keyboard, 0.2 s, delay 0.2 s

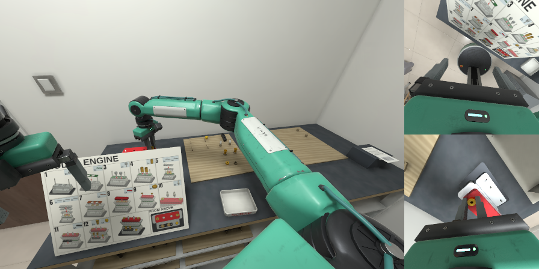R -248 413 520, 0 100 0, -42 0 -91, 20. L -293 240 146, 0 100 0, 85 0 53, 110. Base. Head -32 33. Camera 557, 0 55 84, 100 0 0

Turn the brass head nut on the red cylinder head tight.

R> e17 x20
